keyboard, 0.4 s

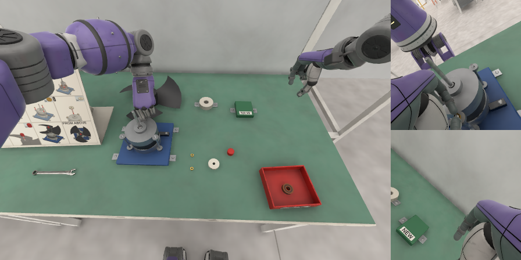R 304 334 393, 0 100 0, -15 0 99, 22, tips 15 21 124, 15 73 126, 7 43 74, -10 40 66. L -173 446 374, -5 100 4, -15 -5 99, 1, tips 17 -34 106, 19 -55 107, 6 -45 62, -10 -43 56. Base. Head 4 55. Camera 536, 0 82 57, 100 0 0

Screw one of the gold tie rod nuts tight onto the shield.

L> a1 r1 s1 e29 x1
